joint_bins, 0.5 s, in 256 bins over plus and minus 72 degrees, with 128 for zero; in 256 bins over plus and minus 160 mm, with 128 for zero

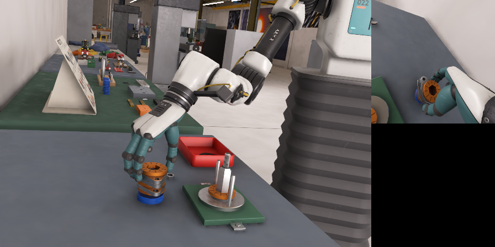R joints 22 23 78 1 -69 33, 539 -457 64, 0 -1 -100, 81 -59 0, 67, tips 15 6 124, 24 88 125, 6 88 125, -10 40 66, -21 39 60. Torso joints 414. Base. Camera 1173 -292 333, -95 -17 -25, -20 97 11

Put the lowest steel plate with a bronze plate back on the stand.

128 128 128 128 128 128 149 128 132 128 128 124 128 128 124 128 128 128 128 128 128 128 128 128 128 128
